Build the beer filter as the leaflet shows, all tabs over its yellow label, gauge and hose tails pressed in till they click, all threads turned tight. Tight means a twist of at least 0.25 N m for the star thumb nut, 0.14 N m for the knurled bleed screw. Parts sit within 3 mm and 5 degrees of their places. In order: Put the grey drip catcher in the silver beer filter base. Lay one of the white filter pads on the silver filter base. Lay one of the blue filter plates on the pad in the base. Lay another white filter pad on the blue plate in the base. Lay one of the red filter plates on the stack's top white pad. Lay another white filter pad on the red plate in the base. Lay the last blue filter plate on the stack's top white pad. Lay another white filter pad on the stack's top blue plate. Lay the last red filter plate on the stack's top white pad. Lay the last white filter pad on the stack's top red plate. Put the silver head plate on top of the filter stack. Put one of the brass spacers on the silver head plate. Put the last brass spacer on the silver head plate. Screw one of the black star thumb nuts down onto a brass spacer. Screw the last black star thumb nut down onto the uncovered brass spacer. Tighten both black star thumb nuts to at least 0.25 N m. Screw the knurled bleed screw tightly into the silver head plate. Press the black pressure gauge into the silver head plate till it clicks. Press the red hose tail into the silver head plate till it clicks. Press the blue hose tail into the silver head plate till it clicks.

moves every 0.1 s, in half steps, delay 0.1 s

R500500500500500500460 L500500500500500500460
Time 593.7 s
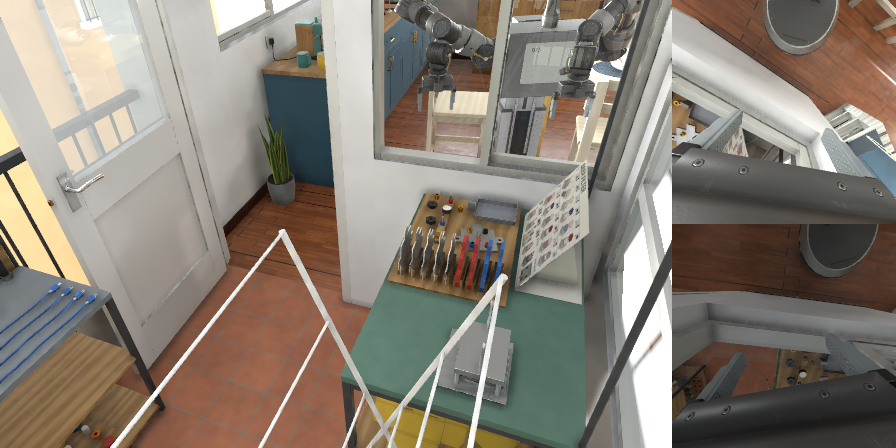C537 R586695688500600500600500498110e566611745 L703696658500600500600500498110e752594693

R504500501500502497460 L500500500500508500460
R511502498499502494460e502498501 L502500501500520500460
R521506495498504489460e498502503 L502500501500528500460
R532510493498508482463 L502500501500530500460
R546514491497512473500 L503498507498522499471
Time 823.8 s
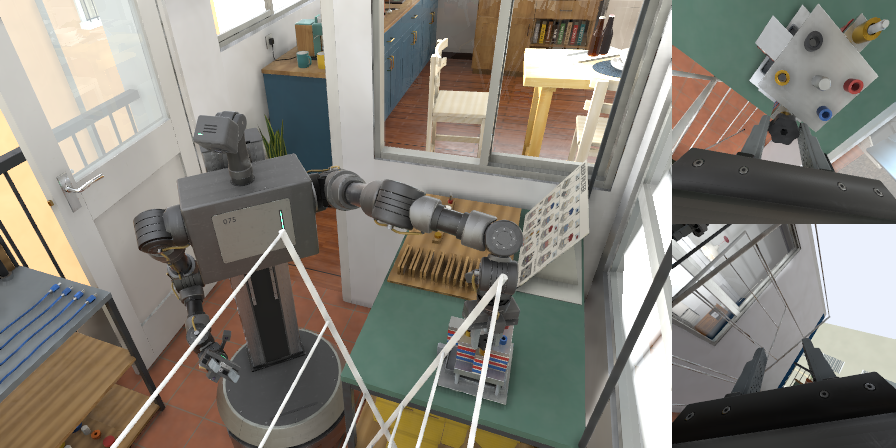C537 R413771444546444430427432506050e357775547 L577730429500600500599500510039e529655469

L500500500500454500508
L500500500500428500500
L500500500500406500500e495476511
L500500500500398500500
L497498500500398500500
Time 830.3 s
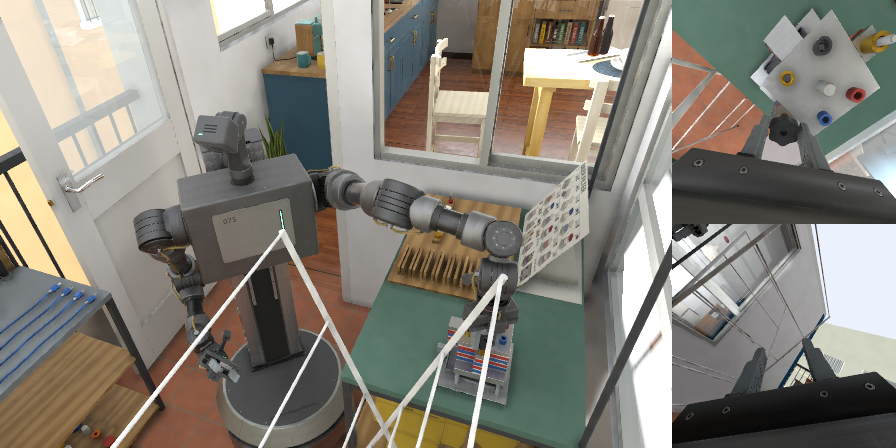C537 R413771444546444431427432506050e357775547 L577731430500600500599500516039e529655469

hold
L498500499500478500510
L498500499500454500508
L498500499500426500500e496478509
L500500500500406500500
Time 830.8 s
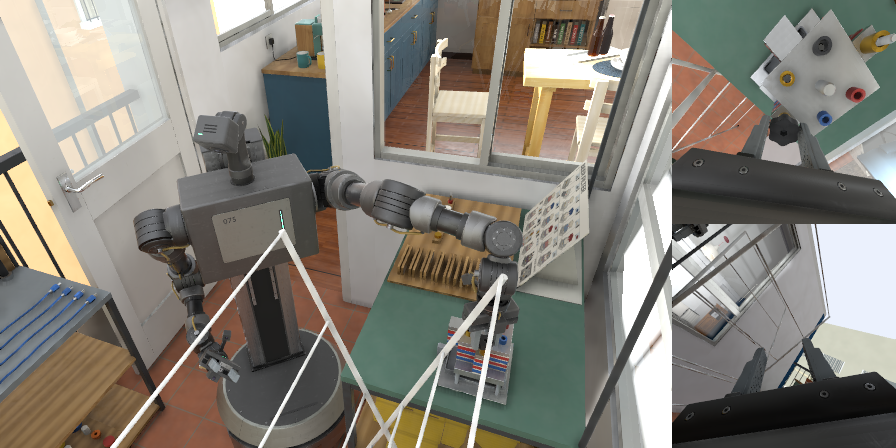C537 R413771444546444431427432506050e357775547 L577731430500600500597500526043e529655469

L500498500500398500500
L502500501500396500500
L500500500500398500500e498492503
L499500502500396500500e497502498
L500500500500396500500
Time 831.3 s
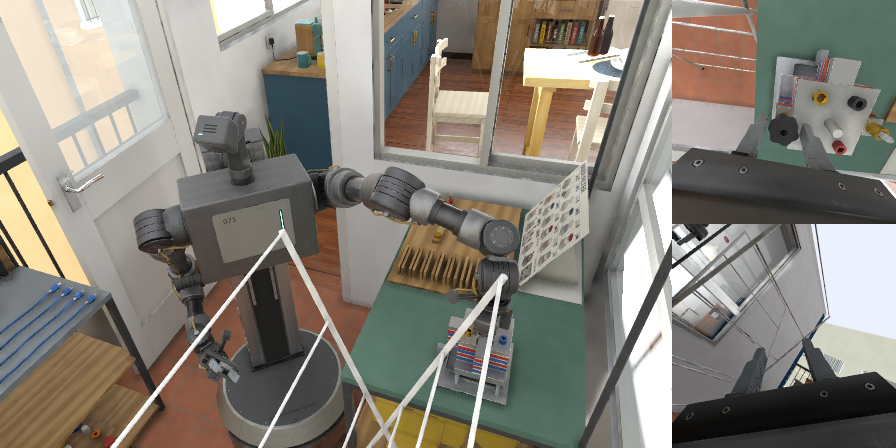C537 R413771444546444431427432506050e357775547 L577731430500600500528500596047e528650471

L500500500500396500500e500500500
L500498500500396500500e500502497
L500500500500396500500e500502497
L500500500500398500500e500500500
L500500500500396500500e500502500
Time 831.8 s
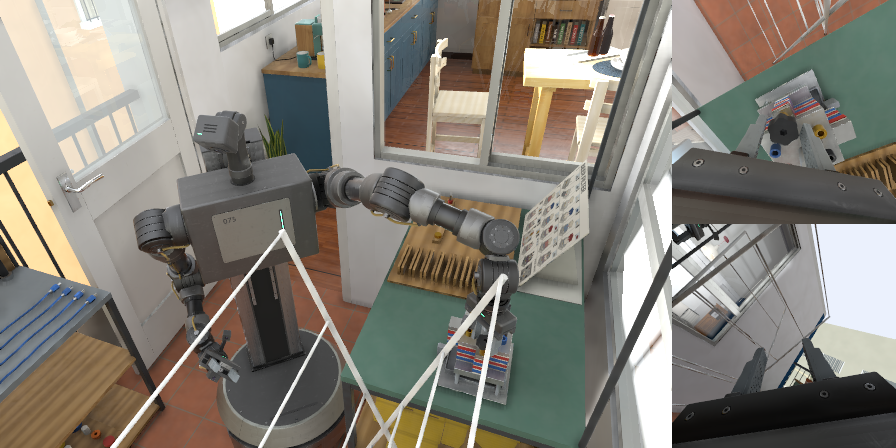C537 R413771444546444430427432506050e357774547 L577731429500600500444500583047e528650471

L500498500500396500500
L500500500500398500500e500500500
L500500500500398500500e500504497
L500500500500398500500e500502497
L500500500500396500500e500500500
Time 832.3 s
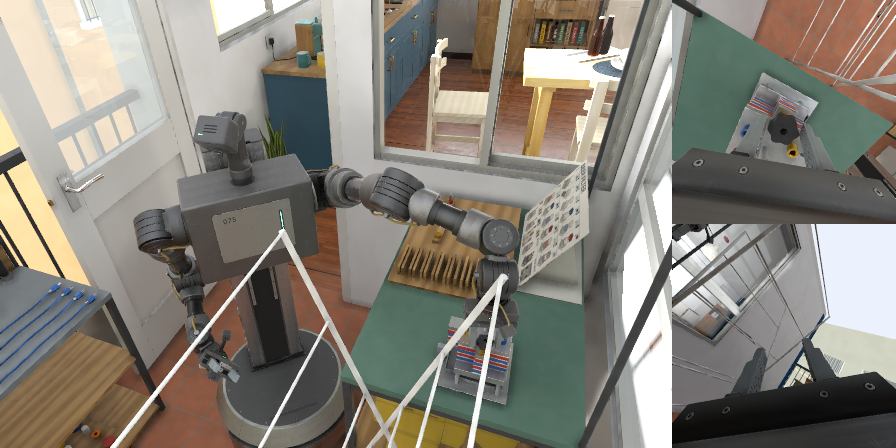C537 R413771444546444431427432506050e357775547 L577731430500600500400500501047e528650471

L500500500500396500500e500500500
L500498500500396500500e500498500
L500498500500398500500e500500500
L500500500500398500500e500500500
L500500500502396501500e502502501
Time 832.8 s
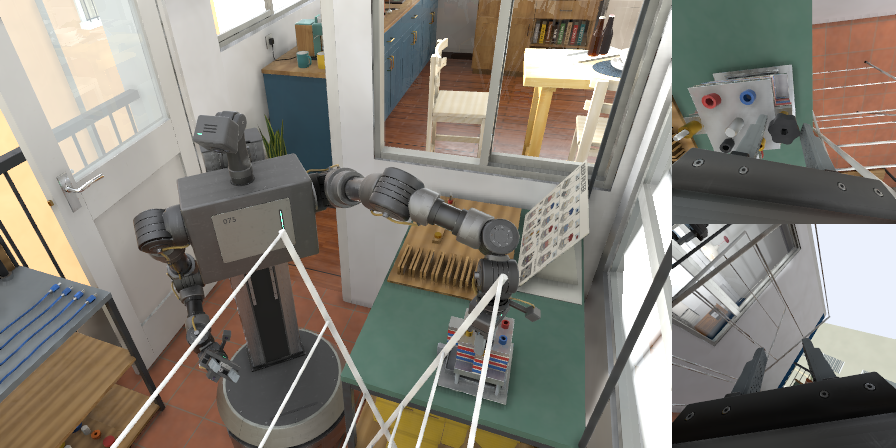C537 R413771444546444431427432506050e357775547 L577731429500600500451500413047e528650471

L500500500502396501500e500502500
L500502500500398500500e498500499
L500500500500396500500e497500500
L499498502500398500500
L500498500500396500500
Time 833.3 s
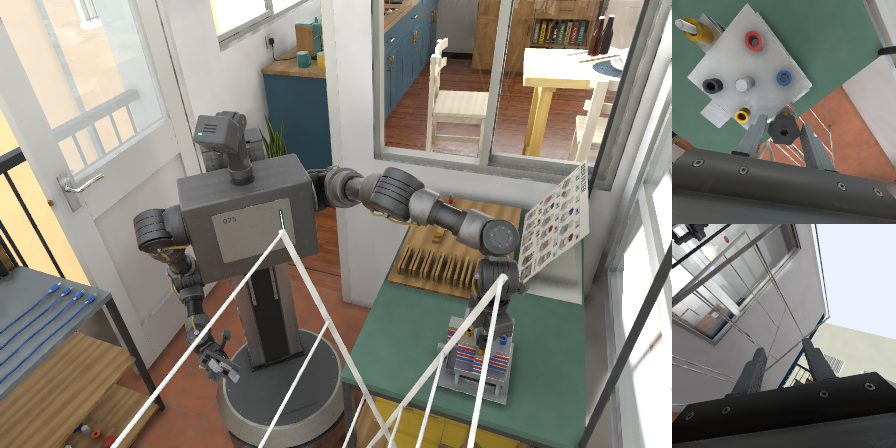C537 R413771444546444431427432506050e357775547 L577731429500600500535500406047e528650471

L500500500500400500500e503486510
L500500500500414500500
L500500500500436500493
L497498500500476500500
L500498500500518500500
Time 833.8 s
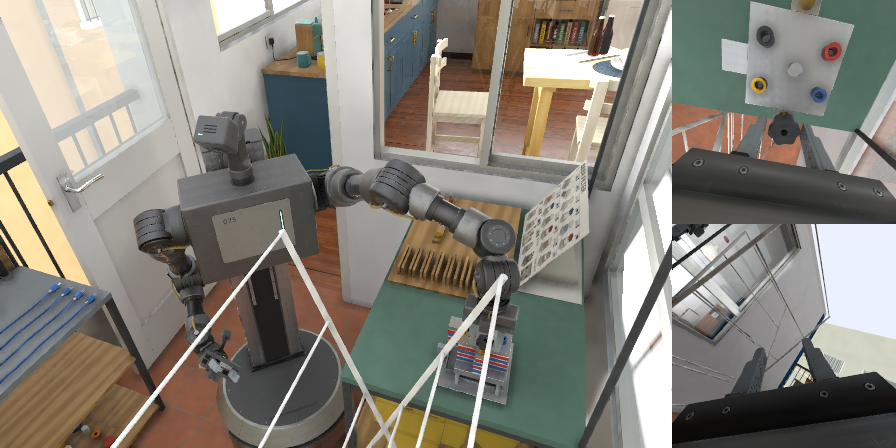C537 R413771444546444430427432506050e357775547 L577731429500600500593500463047e529646474

L500500500500560500493
L498500499500590500500
L498500499500602500500
L498500499500606500500
L497500500500606500493
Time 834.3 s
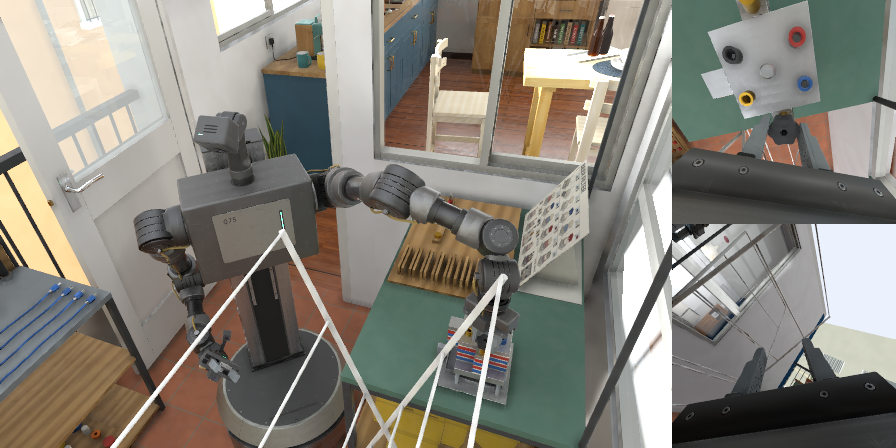C537 R413771444546444431427432506050e357775547 L577731429500600500550500414038e528651471

L497500500500604500504
L497500500500604500500e499514492
L497500500500604500500e500504497
L497500500500606500500e498500499
L497500500500604500500e498500499
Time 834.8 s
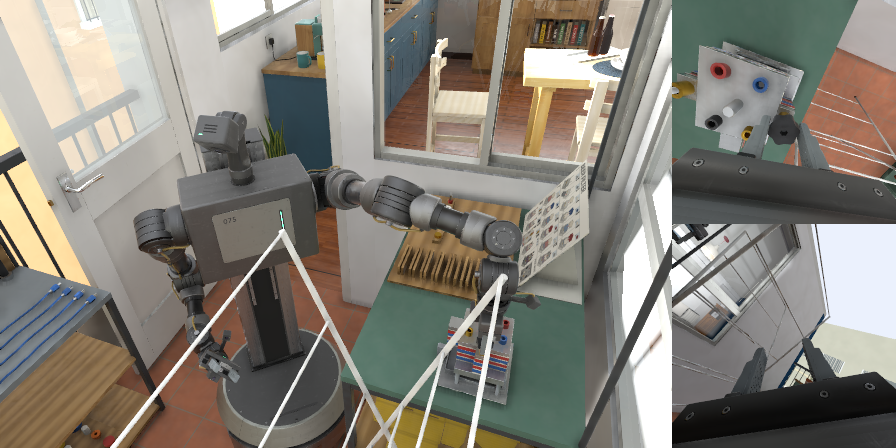C537 R413771444546444430427432506050e357775547 L577731429500600500456500410038e529653470

L497500500500606500500e497498500
L497500500500604500500e497500500
L499500502500604500500e497502498
L499500502500604500500e497500498
L499500502500604500500e498500499
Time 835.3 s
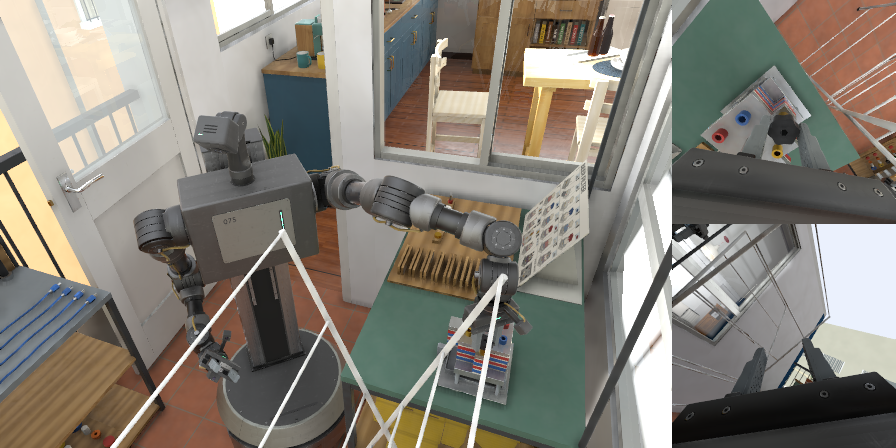C537 R413771444546444430427432506050e357774547 L577731429500600500401500487038e528654469

L499500502500606500500e497498500
L499500502500606500500e497500500
L499502502500606500500e498502499
L499502502500606500500e498500499
L499502502500604500500e501498498
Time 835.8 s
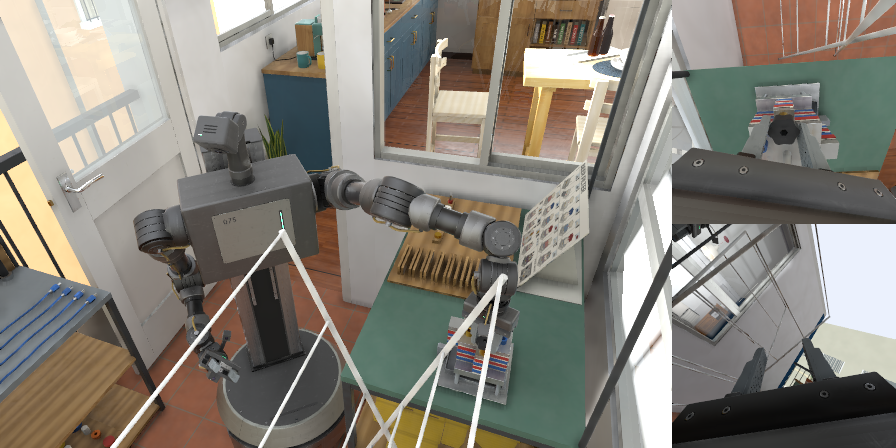C537 R413771444546444430427432506050e357775547 L577731429500600500435500576038e528654469

L499502502500604500500e498498499
L499502502500604500500e501500498
L500502500500606500500e500500500
L500502500500606500500e500500500
L500502500500606500500e503500500
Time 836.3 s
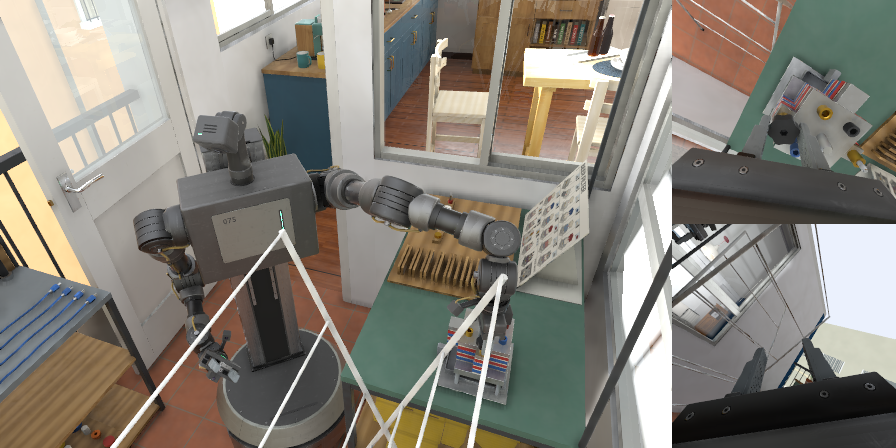C537 R413771444546444431427432506050e357775547 L577731429500600500527500596038e528653470

L500502500500604500500e501502498
L500502500500604500500
L500502500500602500500e500506497
L500502500500588500500
L500502500500570500500
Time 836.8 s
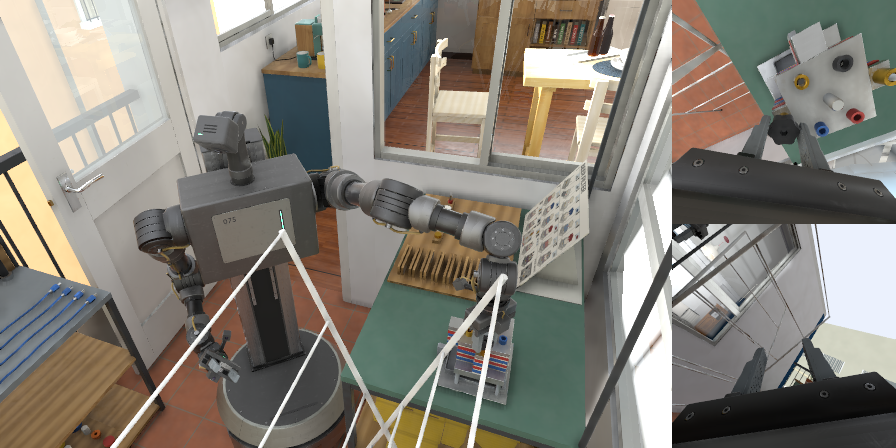C537 R413771444546444431427432506050e357775547 L577731430500600500594500534038e528655469

L500502500500540500500
hold
hold
hold
hold
L498500499500500500516
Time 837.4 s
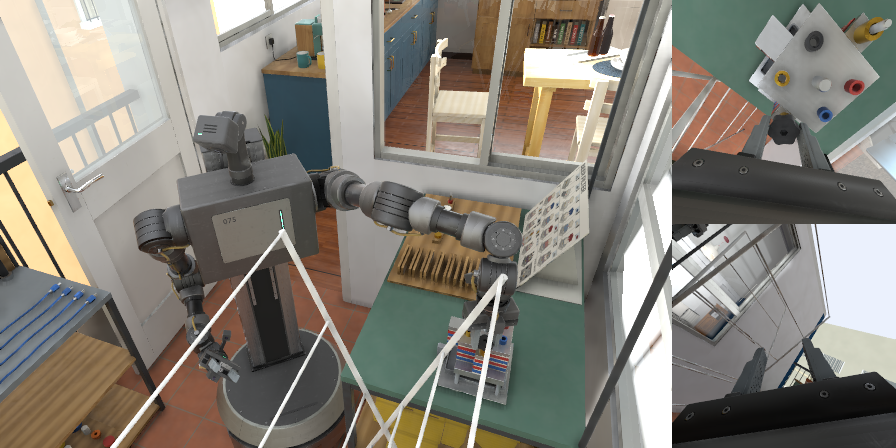C537 R413771444546444431427432506050e357775547 L577731430500600500599500510038e528656468

hold
L500500500
hold
L502500501500490500500
L500500500500474500500
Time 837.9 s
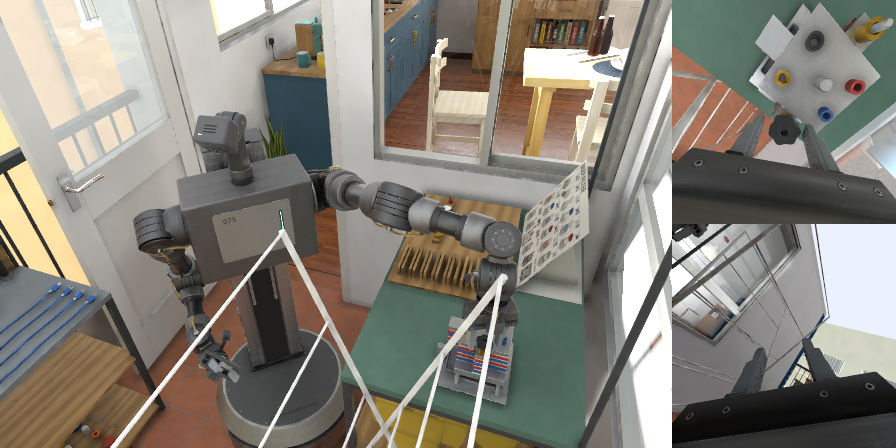C537 R413771444546444431427432506050e357775547 L577731429500600500599500513054e528656468

L500500500500450500500e500484507
L500500500500430500500
L499498502500426500500
L500498500500436500500
L500494500500456500500
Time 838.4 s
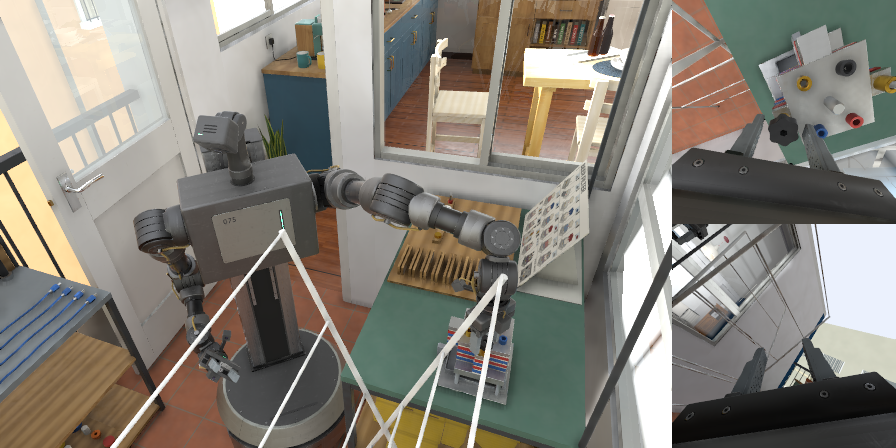C537 R413771444546444431427432506050e357775547 L577731430500600500576500564054e528652470

L499486502500480500500
L496472512500492500506
L494460530500490500500
L489458551500480500500
L484460572500472500500e449444513
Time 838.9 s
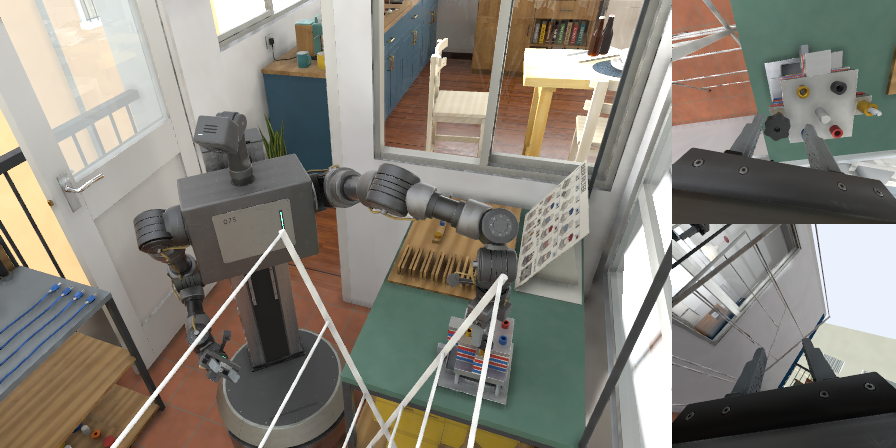C537 R413771444546444430427432506050e357775547 L576725434500600500566500575060e526647472

L481466587500466500500e444444514
L479470596500464500500e446452514
L481474597502462501500e452458516
L481474597502462501500e459462517
L480474598502460501500e462466520
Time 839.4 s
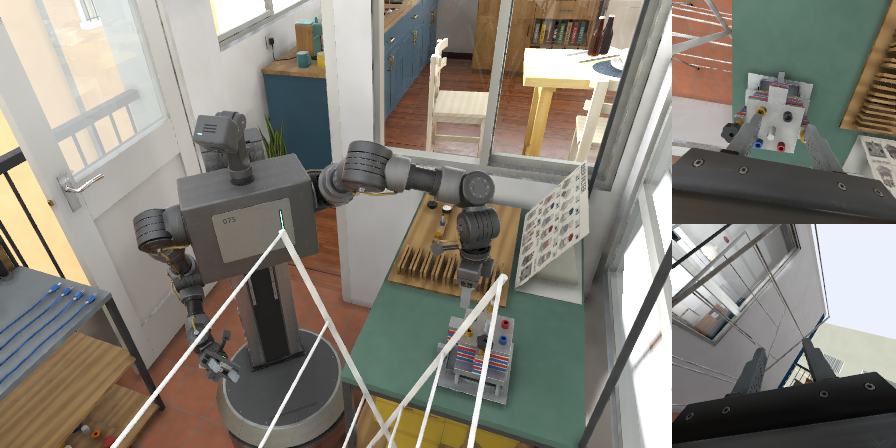C537 R413771444546444431427432506050e357774547 L570716460500600499535501594060e510632476

L479474600503460500500e465468522
L479474600503462500500
L479474600502462501500
L481478597502462501500
L484484596502460501500
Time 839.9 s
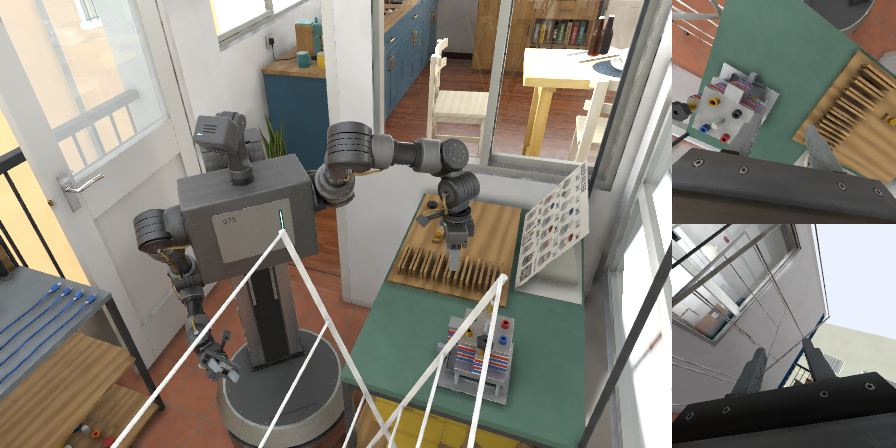C537 R413771444546444431427432506050e357775547 L564709487500600499499501600060e502624482

L488496594502462501500e499480522
L493508593502462501500e513484519
L497518591502460501500e525492513
L502526587502460501500e536498511
L502530587504462501500e544500514
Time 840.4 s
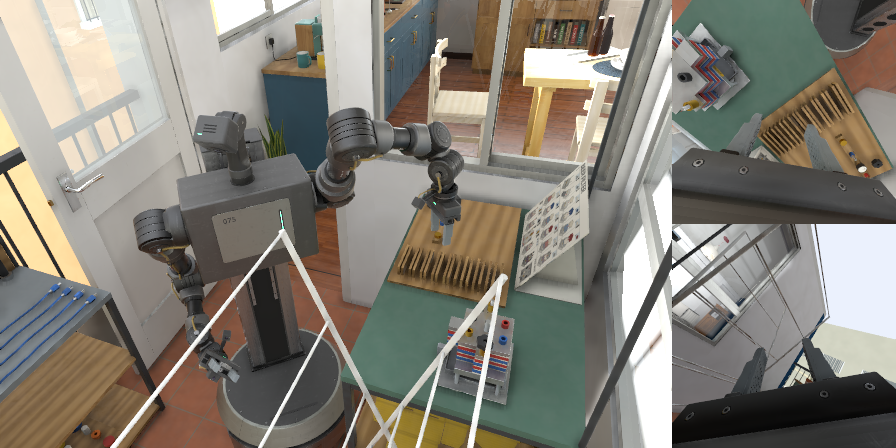C537 R413771444546444431427432506050e357775547 L562711511500600499463501593060e507620488

L502528587503462500500
L501528589502462501500
L501528589502462501500
L502528587502460501500
L502528584501460498500
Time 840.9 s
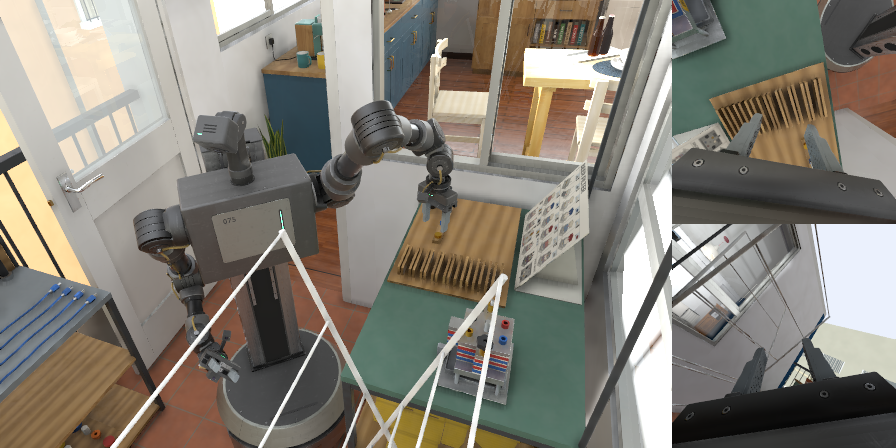C537 R413771444546444431427432506050e357775547 L563719535499600499432500574060e523620495

L501528586501462498500e566500549
L500528588502462501500e567500557
L501528586502462501500
L504528586501462498500
L504528586501462498500
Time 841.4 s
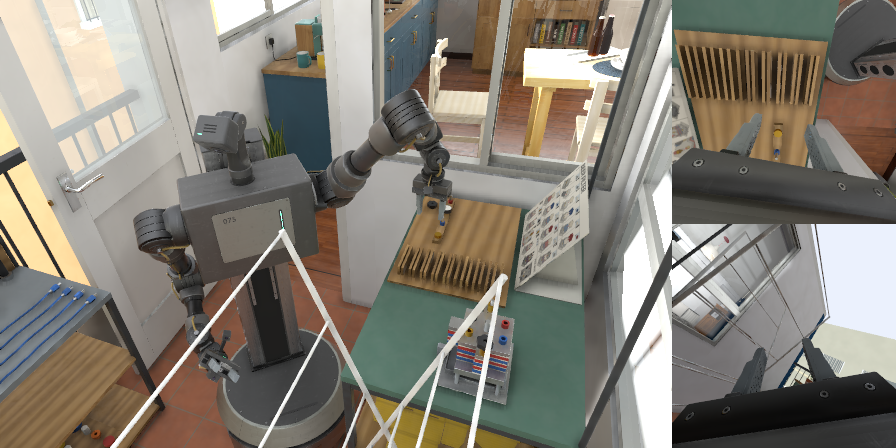C537 R413771444546444431427432506050e357775547 L563727558500600499410500545060e541621511

L502528587502462501500
L506532589502462501500
L513536590500464500500
L521540593500466500500e553526596
L524542598501468498500
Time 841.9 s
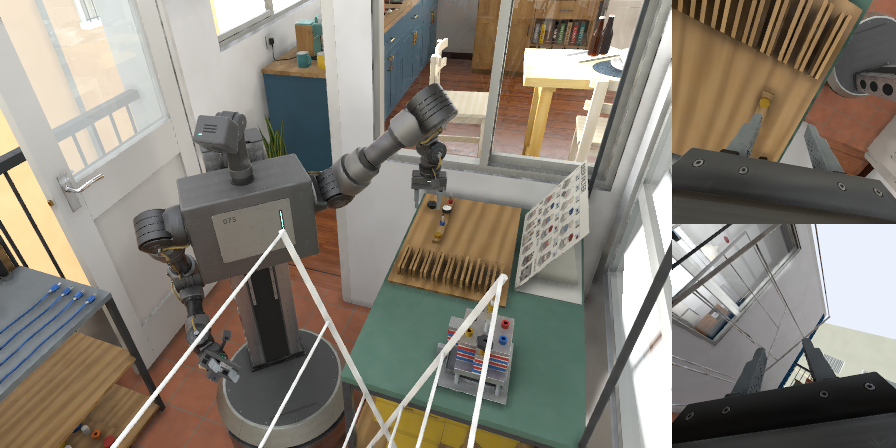C537 R413771444546444431427432506050e357775547 L565735580499600499401499514060e555625529

L526544599501468498500
L527544597501468498500e557566579
L529546598502468501500e563588566
L529544598502468501500e553592567
L527546597501468498500e544596570
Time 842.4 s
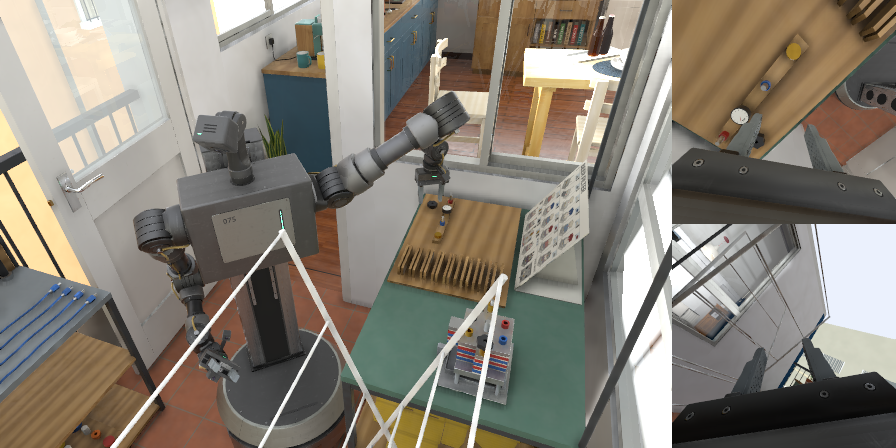C537 R413771444546444431427432506050e357775547 L573749609499600500402499481060e572645557

L527544594501468498500e534596570
L523540582501472498500e524590563
L520538565501478498500e514572554
L513530544501486498500
L508518520
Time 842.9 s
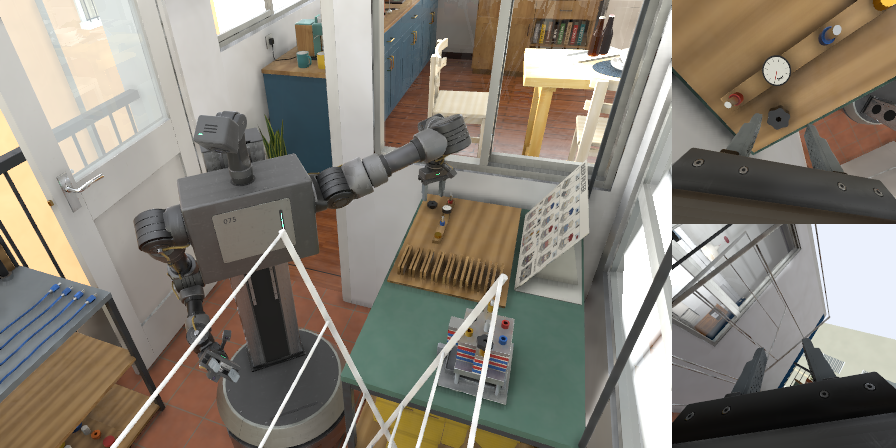C537 R413771444546444431427432506050e357775547 L578760629499600500409499459060e578666573

L503506507
L499502502501500498500
L500500500
hold
hold
hold
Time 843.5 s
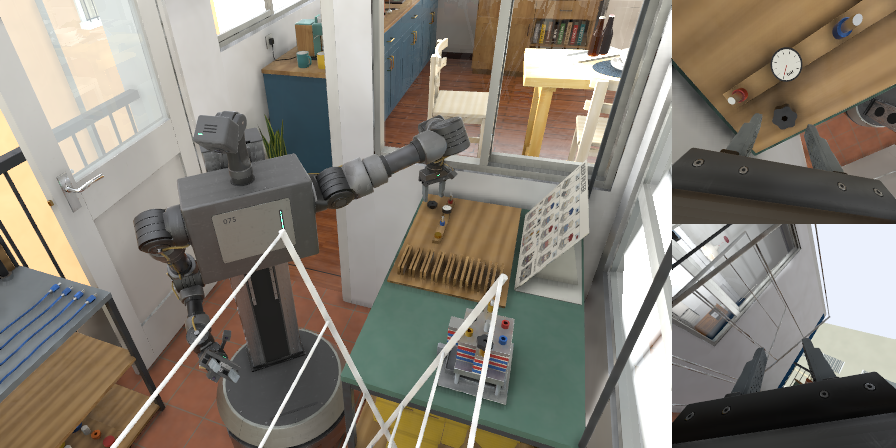C537 R413771444546444431427432506050e357775547 L579761630500600500409500458060e578667573

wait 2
L500504500
L500510500
L500520500e504520505
L500530500e507528500
L500534500e505526503
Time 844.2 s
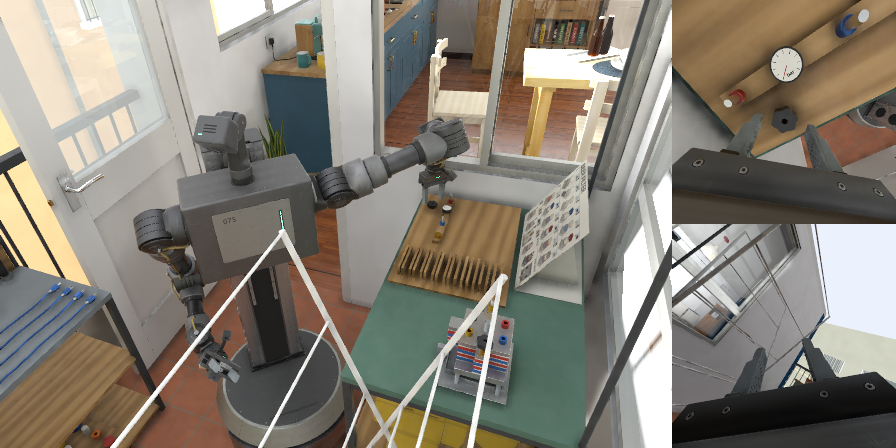C537 R413771444546444430427432506050e357775547 L579764630500600500409500458060e578669574

L498530499
L498520499
L499512502
hold
hold
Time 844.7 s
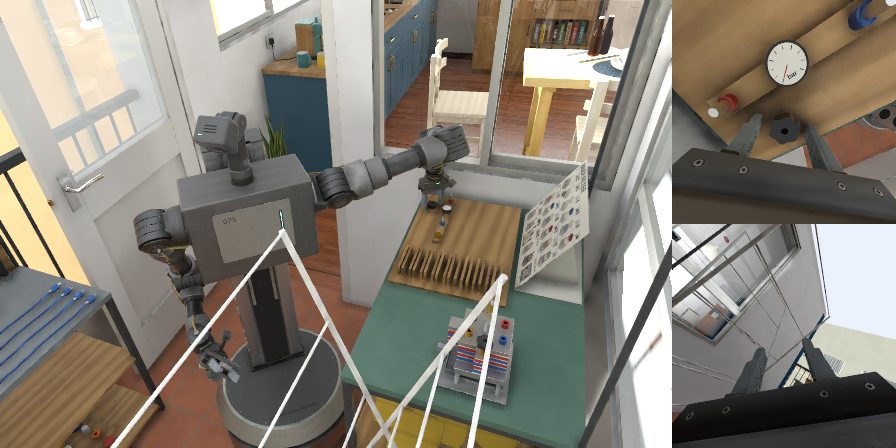C537 R413771444546444431427432506050e357775547 L579770630500600500409500458060e579674575

L498498499500498500460
L498498499500498500460
L500500500500500500460
L500500500500500500460
L500500500500500500461
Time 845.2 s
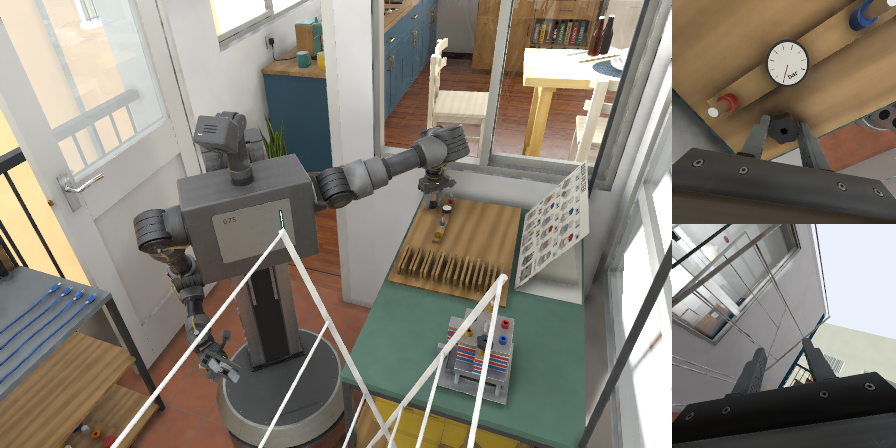C537 R413771444546444431427432506050e357775547 L579770630500600500409500458039e579674575

hold
L500498500
L500490497
L499478494500498500500
L500456486500494500500
L501436474500490500500
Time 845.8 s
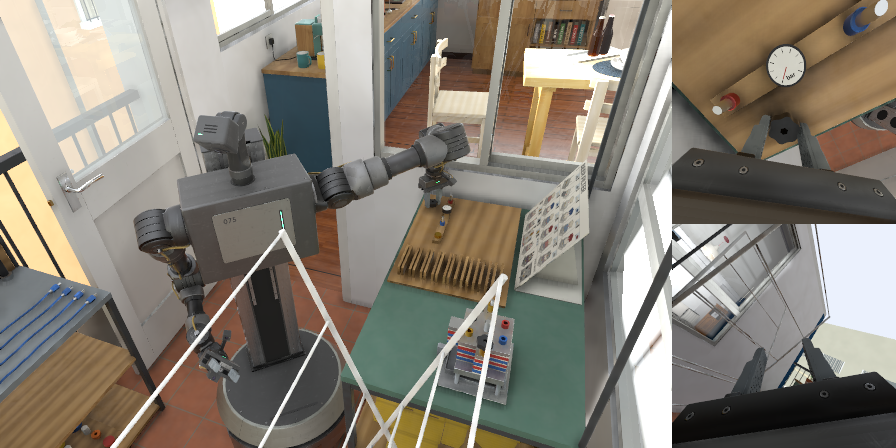C537 R413771444546444431427432506050e357775547 L579765629500600500410500456039e579670573

L503420458500486500500
L503414443500482500500
L504420432500476500500
L504436425499472502500
L505456413499468502500
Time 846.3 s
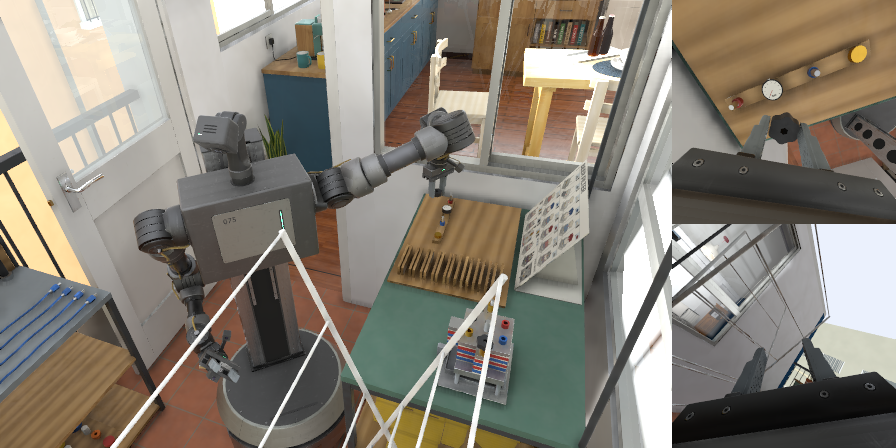C537 R413771444546444430427432506050e357775547 L580746615500600501419501442039e577656560

L505472406498464499500
L506480401498462499500
L505482399499460502500
L505484399499462502500
L507484400500462500500
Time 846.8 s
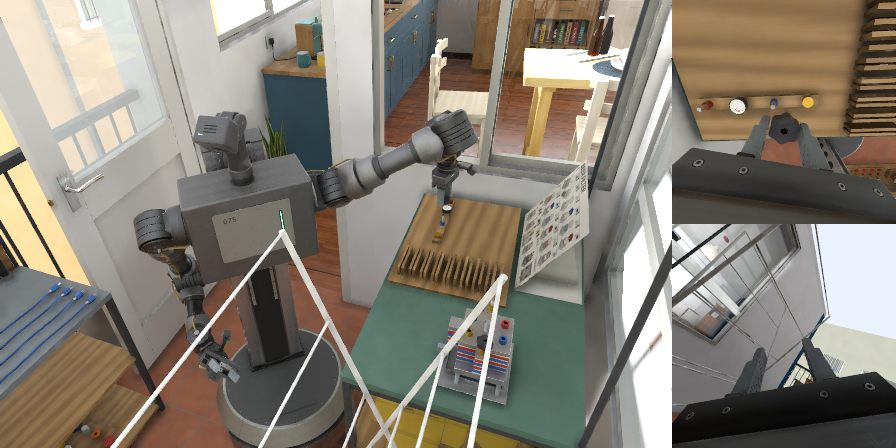C537 R413771444546444430427432506050e358775548 L582739587500600500446500416039e570644531

L507482400500462500500
L505482399500462500500
L506484397497462500500
L506484397497460500500e450480428
L507484400500460500500e446482430
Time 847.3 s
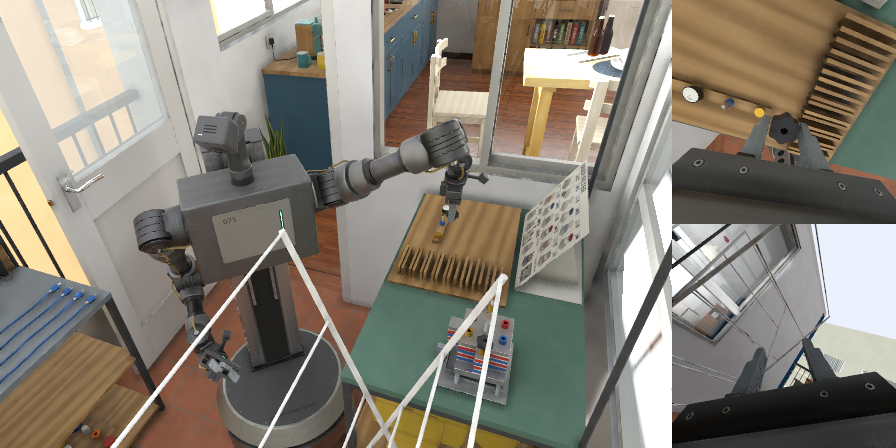C537 R413771444546444430427432506050e358775548 L583735562500600500476500403039e561640512

L506482401500462500500
L505482399500462500500
L505484399500462500500
L505484399498460499500
L508484398498460499500
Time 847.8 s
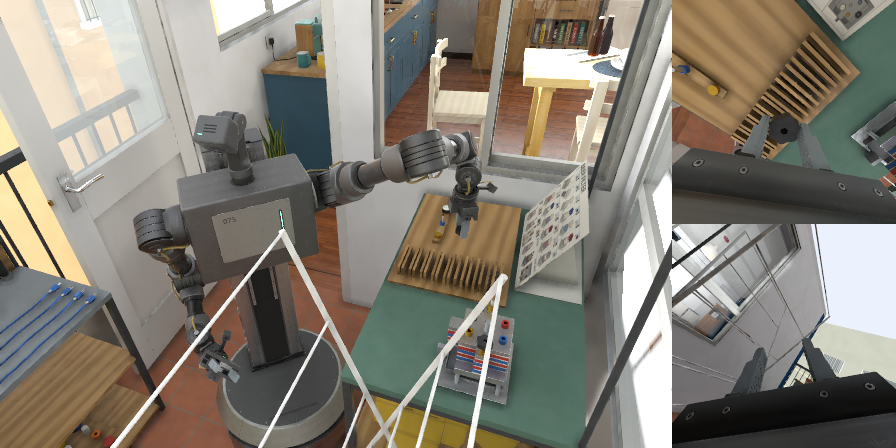C537 R413771444546444430427432506050e357775547 L585731534500600501512501401039e546637494

L507484400500462500500
L507484400499462502500
L505484399497460500500e458486483
L505482399498460499500e460486487
L507482400498462499500e468490487
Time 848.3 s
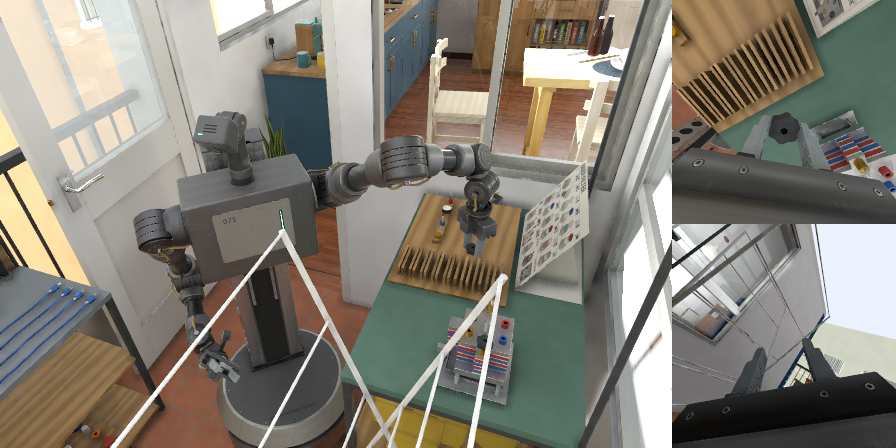C537 R413771444546444431427432506050e357775547 L587726504500600500550500414039e531635484

L507484400500462500500e477494491
L507486400500462500500
L508488398498464499500
L506492397498470499500
L503498405497476500500
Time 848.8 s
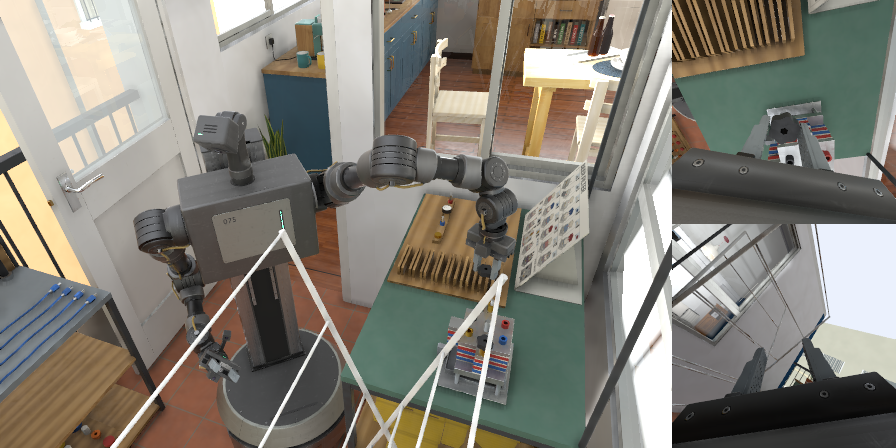C537 R413771444546444431427432506050e357775547 L589722476500600501576500435039e527635482

L505506423497482500500
L505510445498488499500
L503512471500494500500
L501510488
L500506497
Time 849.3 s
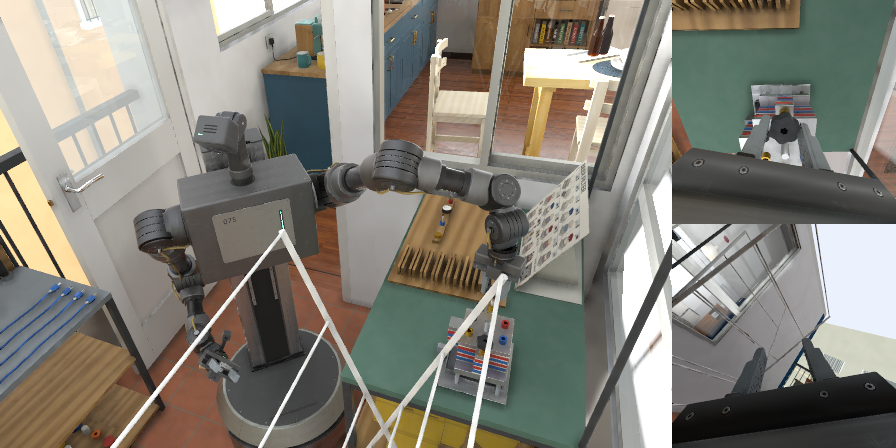C537 R413771444546444430427432506050e357775547 L590724463500600500582500442039e529637481

hold
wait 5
L500502500
L500504500
L498504499
L498504499
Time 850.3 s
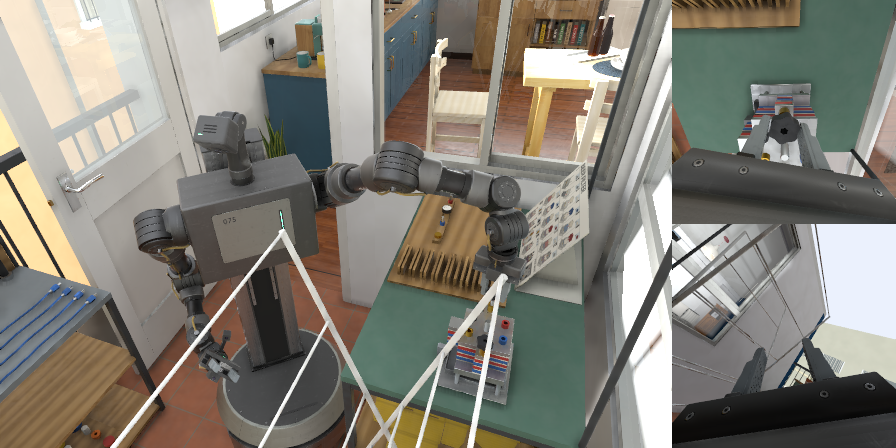C537 R413771444546444431427432506050e357775547 L590725463500600500582500442039e530638480

L500504500
L500506500
L500510500
L500514500
L500514500
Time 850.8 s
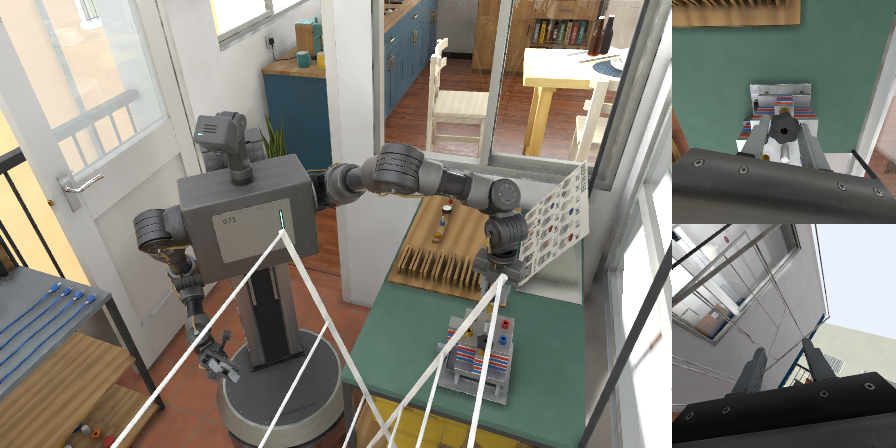C537 R413771444546444431427432506050e357775547 L590728463500600500582500442039e530639479

L500514500
L500512500
L499506502500502500500
L499506502500520500500
L499506502500544500500
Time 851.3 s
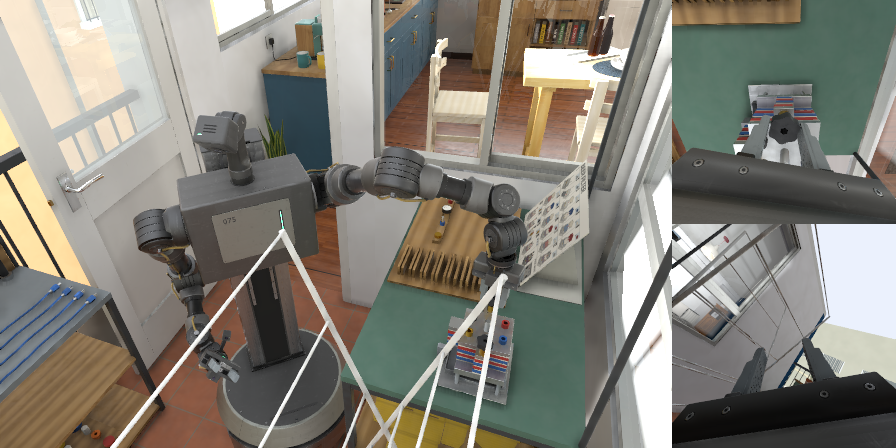C537 R413771444546444430427432506050e357775547 L590730463500600500581500442039e530640479

L499506502500572500500
L499506502500592500500
L500506500500602500500
L500506500500604500500
L500506500500604500500e497512490
